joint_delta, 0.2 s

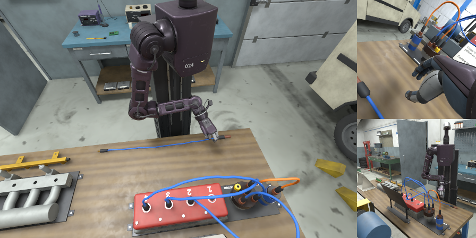R joints -6 21 -66 120 -38 -74 76, 272 33 114, 16 18 -97, 99 -5 15, 33, tips 13 16 104, 20 62 106, 5 62 105, -8 33 55, -18 33 50. Torso joints 897. Base. Camera 585 -334 803, -56 31 -77, 49 87 -1

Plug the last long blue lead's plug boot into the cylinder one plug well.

R445433545455481532542499t500500500i500501500m500500500r500501499l500500500
